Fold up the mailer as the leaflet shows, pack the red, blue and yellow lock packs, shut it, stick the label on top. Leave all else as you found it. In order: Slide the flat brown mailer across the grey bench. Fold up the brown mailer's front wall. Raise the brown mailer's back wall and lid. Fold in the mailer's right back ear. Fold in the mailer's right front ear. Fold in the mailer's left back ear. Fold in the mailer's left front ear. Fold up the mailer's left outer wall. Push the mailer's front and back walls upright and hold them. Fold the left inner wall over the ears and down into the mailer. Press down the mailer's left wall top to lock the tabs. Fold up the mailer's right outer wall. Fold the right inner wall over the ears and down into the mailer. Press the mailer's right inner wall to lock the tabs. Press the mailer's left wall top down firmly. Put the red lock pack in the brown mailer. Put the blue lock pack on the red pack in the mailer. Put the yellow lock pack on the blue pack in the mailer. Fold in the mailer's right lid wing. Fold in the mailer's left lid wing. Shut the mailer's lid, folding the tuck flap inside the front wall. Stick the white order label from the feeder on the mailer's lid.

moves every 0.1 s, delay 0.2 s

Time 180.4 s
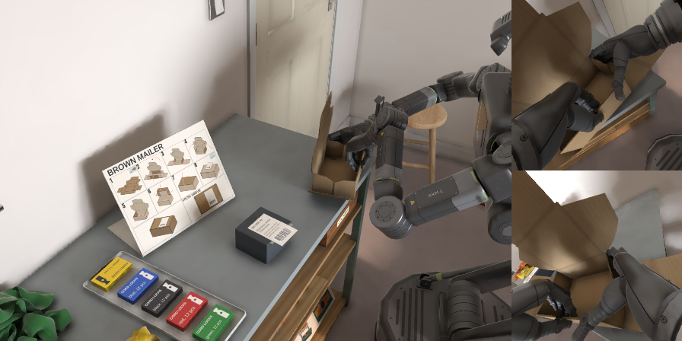C537 R573749615467534412409514540096t522462605i521630607m504630608r488630604l469625583e679723685 L584749596510599496582490443000t516459624i520445625m503450624r489454621l472449610e590732513

Rt488502501 Lt500492497i500505498m500501499r500501500e497497500
Rt487502501 L500499500t500501500i498500500m500499500r500499500l500499500e495493499
Rt486503501 L501497501i496498500m500498501r500498500l500498500e493491499
Rt485503501 L500495500t499501500i499498500m500497501r500497500l500497500e493490499
Rt484503500 L500492499t499501500i500498500m500497500r500497500l500497500e493489499
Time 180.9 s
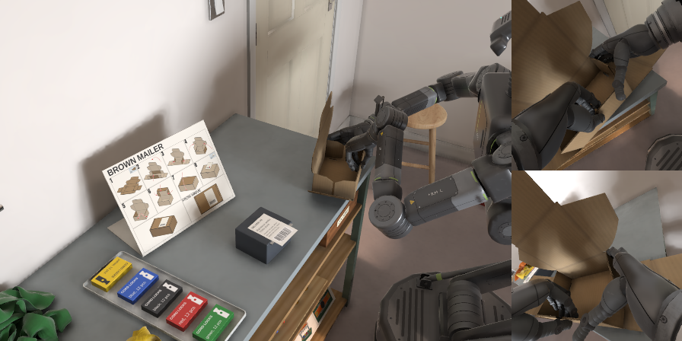C537 R573749615467534412409514540096t521463606i521630607m504630608r488631604l469625583e679723685 L584749596510599496582490443000t517461624i521444626m503449624r488454621l472449610e589730513

Rt483503500 L500485499t499506500i500494500m499492500r500491501l500494500e490482500
Rt482503500i501498501r500501500 L499469499t499513500i500489500m500487501r500485501l500486500e481466502
Rt483504501 L498454497501501500500t499516500i500485500m500486501r500481501l500484500e474449499
Rt483504501 L494450487502504501500t500517500i500484500m501485501r500481501l500481500e477449487
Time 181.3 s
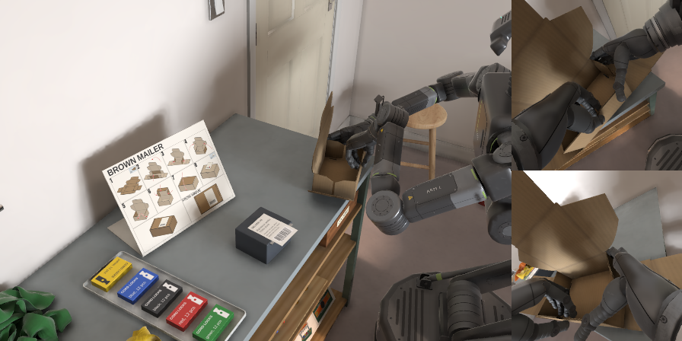C537 R573748614467534412410515540096t518463605i521630607m504630608r488631604l469625583e679723685 L584745596510599496581490443009t516465624i520439626m503443624r488447621l472444610e584723512

Rr500499500 L489455476503508503500t500511500i501490500m501487500r499488500e485464473
L482469462504512504500r499491500l500491499e495484453
Ri501499501 L478480454505515506500r499495500
L475488449506517506500
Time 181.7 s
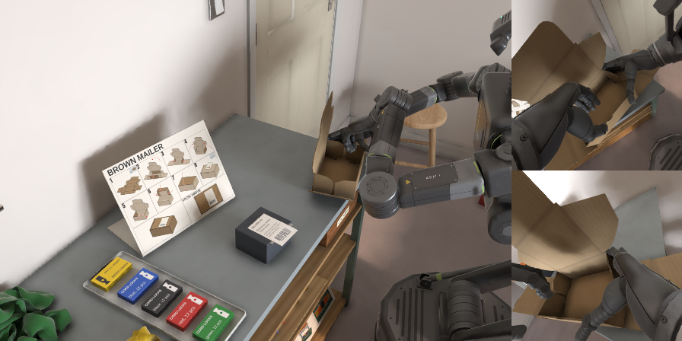C537 R573748614467534412410515540096t518463606i521629607m504630608r488631604l469625583e679723685 L582727591506600498578494437045t515483624i521423626m504424625r488426622l472423610e578708503

L475491448506517506500e519509431
L475492448506517506500
Ri500499502 L476494448507517506500
Rr500500501 L477497448507517506500
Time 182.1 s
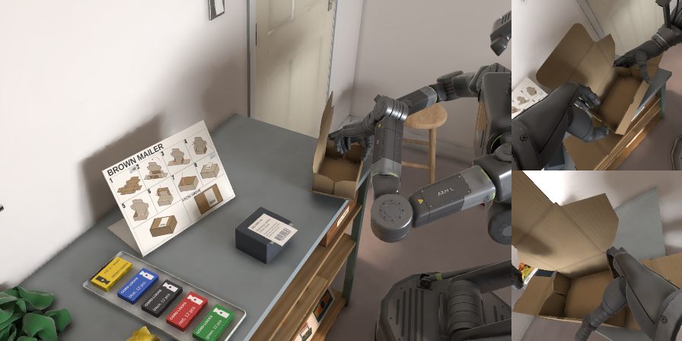C537 R573748614467534412410515540096t518463606i522630607m504630608r488631604l469625583e679723685 L572722572499600505562505422047t515485624i521422626m504422625r487422622l472420609e584711476

L477501446508516505500
L479506447508515504500
L479510447509515504500
L481514448509514504500
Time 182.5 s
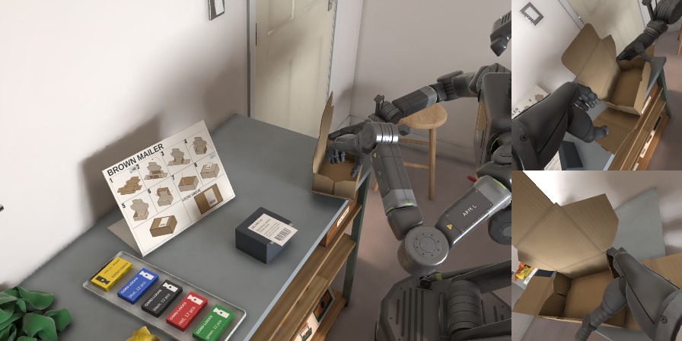C537 R573748614467534412410515540096t517463606i521631607m504630608r488631605l469625583e679723685 L563721552493598516542518411047t515485624i521422626m504422625r487422622l472420609e599710452

L482520451509513504500
Ri500497501 L488534464507509503500
L494541479506505502500
Rt484504501 L498531492
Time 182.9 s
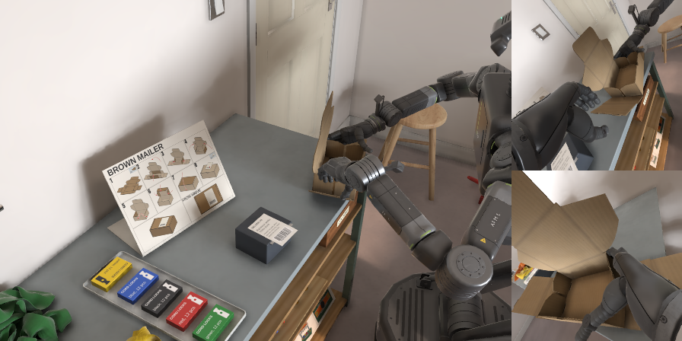C537 R574748614467534412410515540096t517463606i521630607m504630608r488631605l469625583e679723685 L556730531492595531523532408047t515485624i521422626m504422625r487422622l472420609e614708439

hold
Rr500499500
L500500501
hold
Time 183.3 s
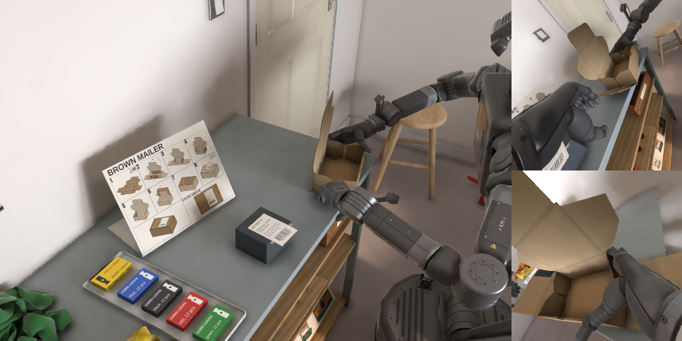C537 R574748614467534412410515540096t517463606i521629607m504630608r488631605l469625583e679723685 L555737529492594534522535409047t515485624i521422626m504422625r487422622l472420609e617710438

hold
hold
L499500502
hold
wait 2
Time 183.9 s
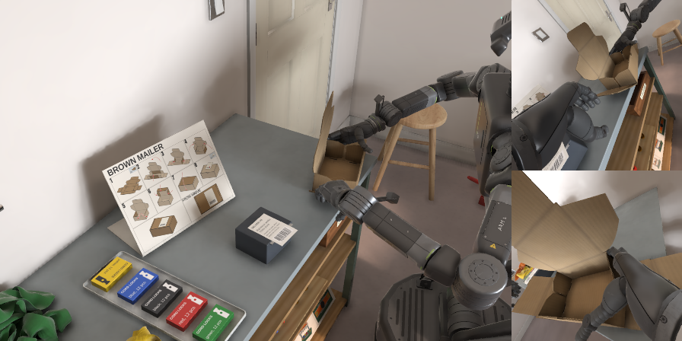C537 R574748614467534412410515540096t517463606i521629607m504630608r488631604l469625583e679723685 L555738530492594533522534409047t515485624i521422626m504422625r487422622l472420609e617710438

L503510507
L506517514501501500500
Ri500499501 L507513521503505500500
Rr499499500 L505500524505510501500
L504492527507512501500
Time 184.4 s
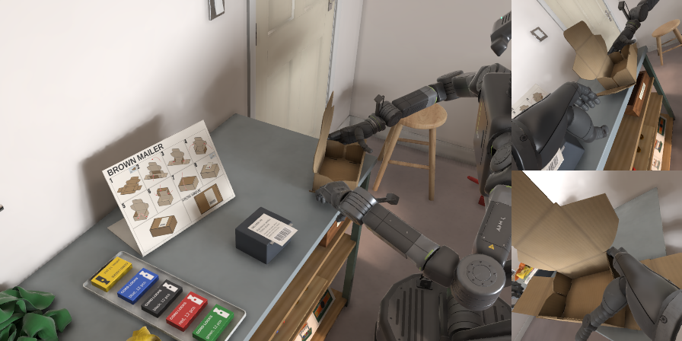C537 R574748614467534412409515540096t517463606i521629607m504630608r488631604l469625583e679723686 L557742533492594534521535409047t515485624i521422626m504422625r487422622l472420609e616714440

L506493530507512500500e485515519
Ri501499502 L508497532505510500500
Rt484504501 L505493531505508501500
Rr501500501 L506495530506507501500
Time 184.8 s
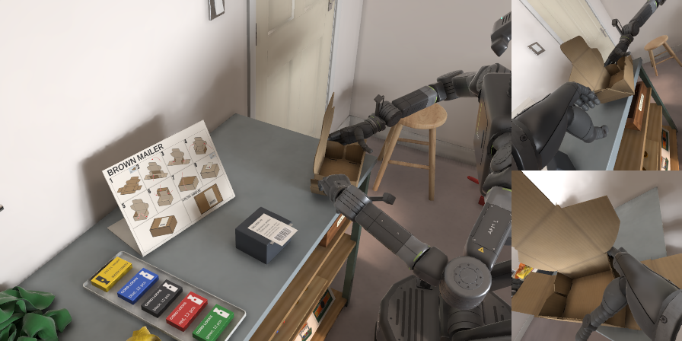C537 R574748614467534412409515540096t517463606i521630607m504630608r487631604l469625583e679723686 L559739543497590544507544410047t515485624i521423626m504422625r487422622l472420609e611720447

Ri501498501 L506498530507507500500
L509503533506507499500
L510507535505507499500m501495501
Ri503494504 L512512539503507500500i500495500m501493501
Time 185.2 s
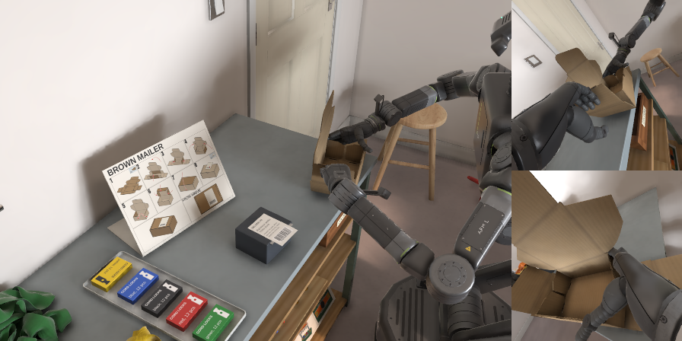C537 R574748615467534412410516540096t517463606i519633605m504630608r487631604l469625583e680722686 L560736554500585553499553415043t515485624i521426625m503427625r487422622l472420609e607725454

Ri503492506r500499500 L509512537502506500500m502493501
Ri503490508 L506509532500505500500i500499500m502493500
R498507495i501493505 L503508524499504501500i500499500m501497500
L503506519498504501500m499501500
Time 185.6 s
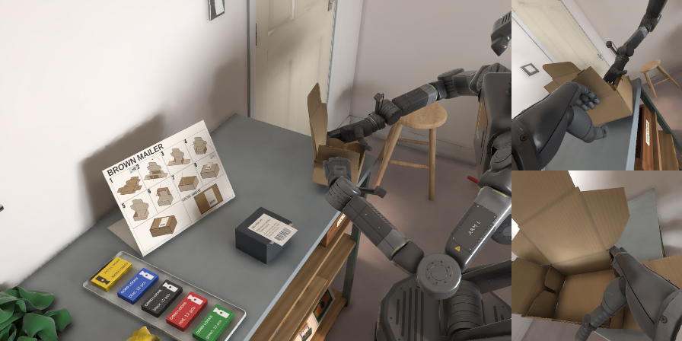C537 R574748615467534412410516540096t513464606i521630606m504630608r488631605l469625583e679723686 L564740567505582558494558419047t515485624i521424625m504421626r487422622l472420609e604732463

L504505517497503501500i500495501m499502500
Rt487504501 L504505515494503501500i501495501
Rt487504501 L504506513492503501500i501496501e486491510
L502506510487503502500
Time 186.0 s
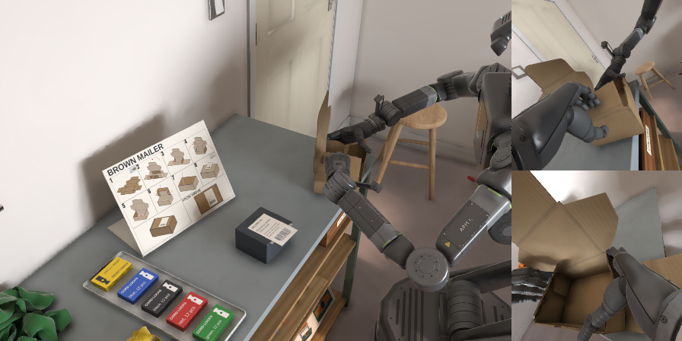C537 R573748615467534412410515540096t515463606i521628607m504630608r488630604l469625583e679723686 L565742575507584554489555417048t515485624i521422626m504422625r487422622l472420609e601733469

Rt487504501i501497503 L501507507483503502500i500501500
L501508505480502503500
L501510505480502503500t500499500
Ri501497502 L501510504480501503500
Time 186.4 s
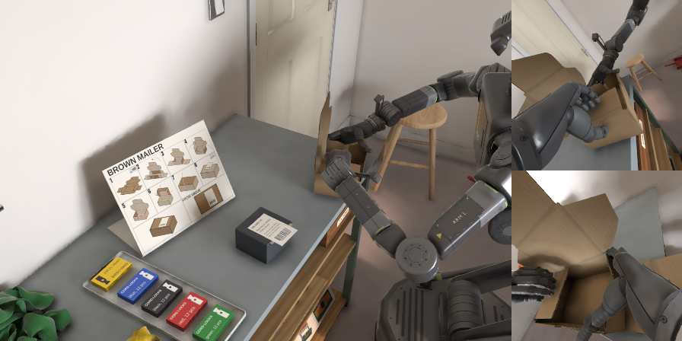C537 R574748615467534412410516540096t515463606i521629608m504630608r488630604l469625583e679723686 L566745578507592539485540409049t515485624i521421626m504422625r487422622l472420609e594726474

Ri501498502 L500511504481500503500
L500513503482499503500t500498500i500501500
Rt486505502i501499501 L500514503484500503500m500501501
L500515502486500503500
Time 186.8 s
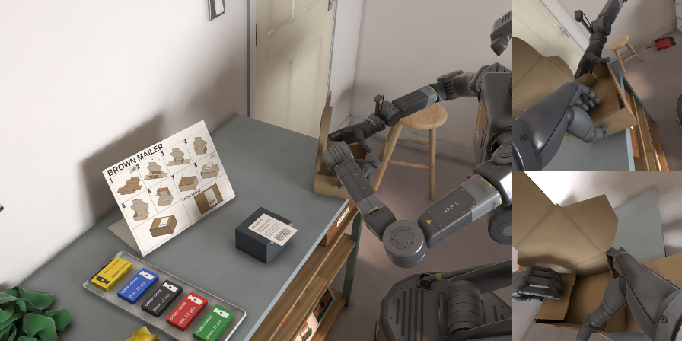C537 R573748615467534412410516540096t515463606i521629608m504630608r488630604l469625583e679723686 L566749578503599514483514402049t515485624i521422626m504421625r487422622l472420609e587721481

L500515501489500502500m500502500
Ri501498501 L500510500493500501500
Lt500497500
Rt485505502i500499500
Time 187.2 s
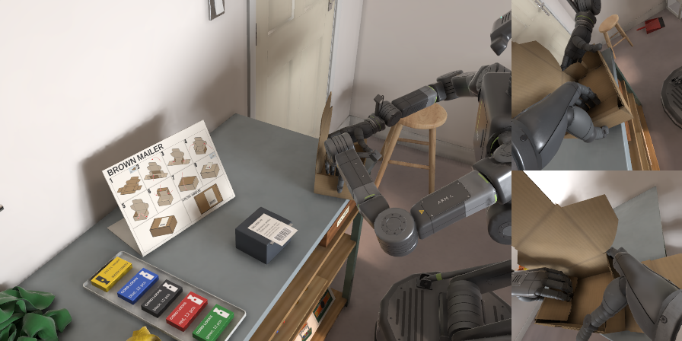C537 R573748615467534412410516540096t516463606i522629608m504630608r488630604l469625583e679722686 L566755579499600495483495402048t515485625i521422626m504422626r487422622l472420609e585719486

hold
hold
Li500502500r500501500l501502500
Rt485505502 L499501499500501500500t500499500i500506500r500505500l501507500
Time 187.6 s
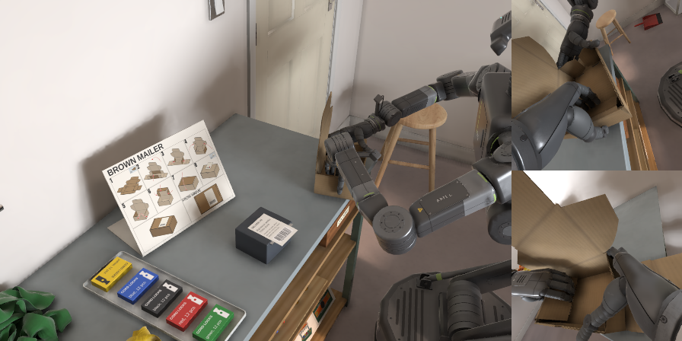C537 R574748614467534412409516539096t516463606i521629607m504630608r488630604l469625583e679722686 L566755579499600495483495402047t515484625i521422626m504422625r487422622l472420609e585719486

Ri501500500 L498502498500502500500i500507500
L496502496500502500500t500498500i500502500r500506500l500505500
Ri500501500 L495501495500502500500t501483497i499507498m500504499r500502499
L495500494500502500500t501490498i499504498m500502499r500502499
L495499495500503500500t500493499i500505499m500503500l500503500
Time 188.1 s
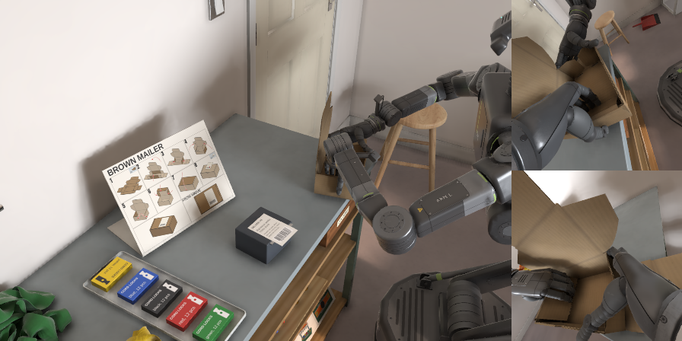C537 R574748614467534412409515539096t516463606i522630607m504630608r488630604l469625583e679722686 L565756578499600495480495402040t515481624i521427626m504424625r487427622l473427609e585719486

L495499496t499495500i500505500m500502500
Ri499498501 L495499495500502500500m500503500
L495500495500502500500t499494499i500507499m500503500l500502500
L495500495500503500500t500491498i500508498m500504499l500503500
